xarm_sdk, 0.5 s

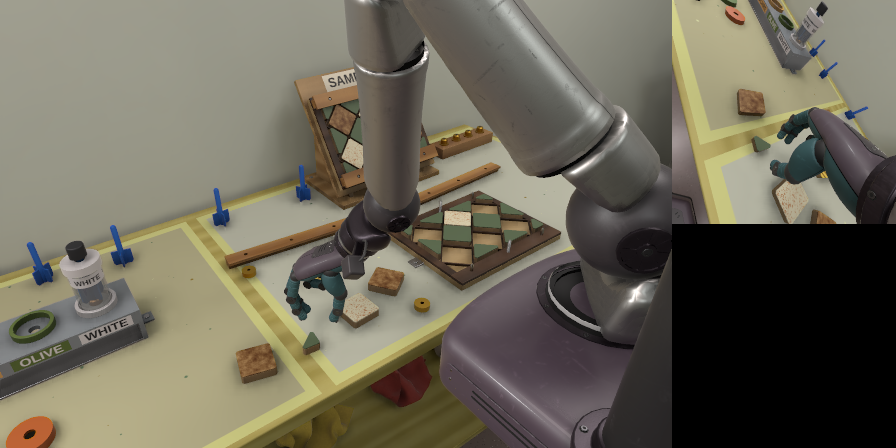R 402 168 58, 0 -1 -100, 77 64 -1, 34, tips 15 22 124, 24 71 125, 6 71 125, -10 40 66, -21 39 59. Base. Camera -134 464 610, 72 -45 -53, -55 -83 -4
arm.set_servo_cartesian([402.0, 168.4, 58.1, -179.7, 0.2, 129.4])
arm.set_gripper_position(304)
arm.move_thumb(15.4, 22.1, 124.5)
arm.move_index(23.8, 71.5, 125.2)
arm.move_middle(6.4, 71.4, 125.2)
arm.move_ring(-9.8, 39.9, 66.1)
arm.move_little(-21.1, 39.0, 59.4)
base.move(0.0, 0.0, 0.0)

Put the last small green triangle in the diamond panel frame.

arm.set_servo_cartesian([391.2, 191.5, 37.9, -180.1, -0.1, 129.2])
arm.set_gripper_position(307)
arm.move_thumb(15.0, 21.7, 124.4)
arm.move_index(24.3, 72.2, 125.2)
arm.move_middle(6.4, 72.0, 125.3)
arm.move_ring(-9.9, 39.8, 66.2)
arm.move_little(-20.7, 39.1, 59.5)
base.move(0.0, -0.2, 0.0)
